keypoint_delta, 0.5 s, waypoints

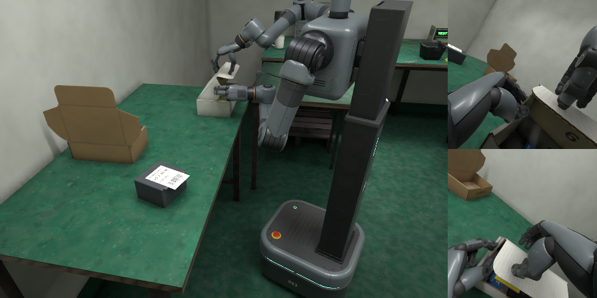R -11 458 1378, -14 99 2, -97 -14 19, 45, tips 17 17 123, 26 79 125, 6 79 124, -15 78 121. L -36 530 1329, -78 20 59, 62 26 74, 2, tips 17 -36 124, 24 -57 125, 6 -53 124, -14 -43 56. Base. Camera 662, -1 54 84, 100 2 0

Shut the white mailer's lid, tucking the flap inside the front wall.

R493529501497499501505501499t500502500i500497500m500499500r500495500 L498499499500500500505503507t499500500i500499500m500500500r500500500
